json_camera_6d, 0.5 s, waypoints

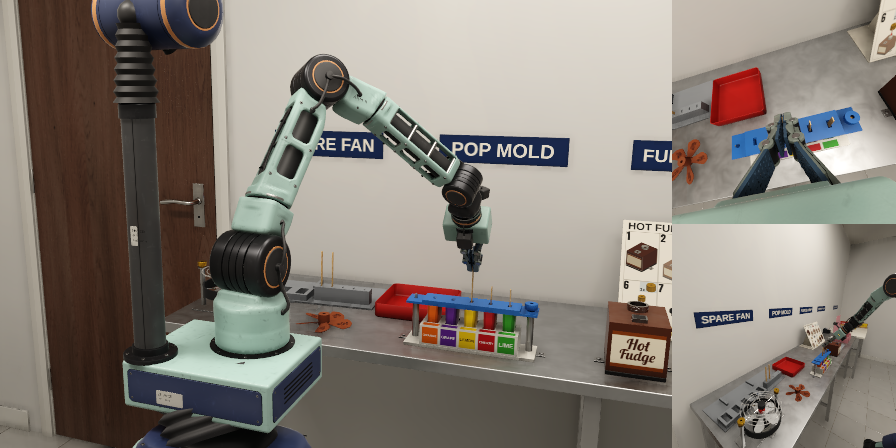R 319 91 1574, 23 60 76, 94 8 -34, 1. Base. Camera 615, 0 -98 -20
{"arm": {"position": [0.319, 0.091, 1.574], "rotation": [0.265, -0.796, 0.544, 0.936, 0.076, -0.344], "gripper": 0.001}, "base": [0.000, 0.000, 0.000]}

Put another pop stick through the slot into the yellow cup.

{"arm": {"position": [0.319, 0.147, 1.586], "rotation": [0.264, -0.796, 0.545, 0.936, 0.075, -0.345], "gripper": 0.000}, "base": [0.000, 0.000, 0.000]}
